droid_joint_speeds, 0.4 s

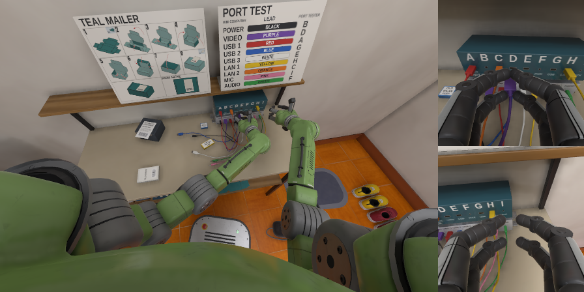R joints 9 -32 94 37 41 -49 71, 678 -210 194, 86 19 -47, 21 -98 0, 13, tips 18 -14 146, 18 15 146, -18 15 146, -18 -14 146. L joints -41 2 53 38 92 76 -36, 659 -35 151, 89 32 -34, 34 -94 -1, 0, tips 18 5 146, 18 -8 146, -18 -12 147, -18 10 148. Torso joints 703. Base. Camera 101 7 735, 52 7 -85, 13 -99 0

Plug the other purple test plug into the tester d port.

[0.00, -0.01, 0.00, 0.00, 0.00, 0.00, 0.00, 0.90, 0.000, 0.000, 0.000, 0.000, 0.000, 0.000, 0.000, 0.000, 0.000, 0.000, 0.000, 0.000, 0.03, 0.07, -0.11, -0.05, 0.01, -0.12, 0.11, 1.00, 0.000, 0.000, 0.000, 0.000, 0.000, 0.000, 0.000, 0.000, 0.000, 0.000, 0.000, 0.000, 0.000, 0.000, 0.000, 0.000]
